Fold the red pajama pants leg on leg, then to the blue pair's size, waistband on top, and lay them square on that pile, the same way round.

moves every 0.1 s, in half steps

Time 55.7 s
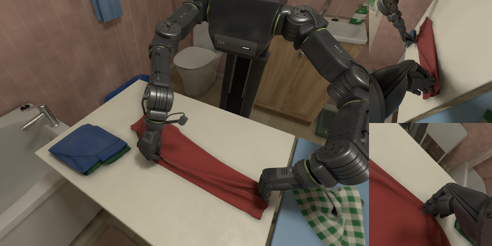C545 R476629339509598515448517416000t512534606i520543606m502541607r489539603l477540592e484567427 L556627307494598483593499463000t511452602i520460605m502462605r489462602l476460592e621580364

hold
L501498504
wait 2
L494502500
L489504494
L482508487
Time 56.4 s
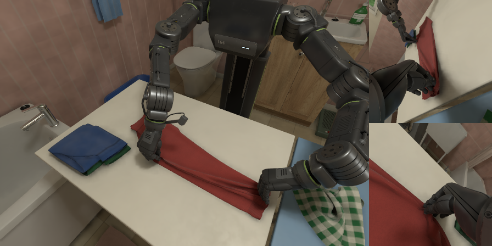C545 R476629339509598515448517416000t512534606i520543606m502541607r489539603l477540592e484567427 L555628306494598484593500463000t511452602i519460605m503462605r489462602l476460592e620580364

L479510481
L478510483
L481508485
L487506493
L493502498
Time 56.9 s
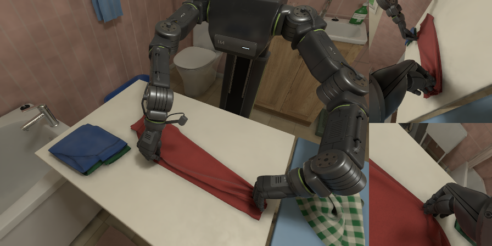C545 R476630339509598515448517416000t512534606i520543606m502541607r489539603l477540592e484567427 L552630303494599484593500463000t511452602i519460605m503462605r489462602l476460592e612580362

hold
hold
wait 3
L499498501
hold
hold
